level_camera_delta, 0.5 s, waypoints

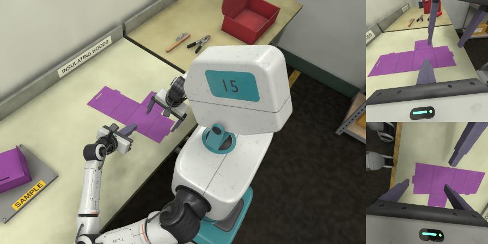R 9 1003 703, -24 97 11, -85 -26 46, 119. L -105 1013 666, 41 50 76, 88 0 -47, 0. Base. Camera 1077, 8 82 57, 99 -10 0

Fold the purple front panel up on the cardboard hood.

R498522503497499490500 L509517517500500500500 B500500500
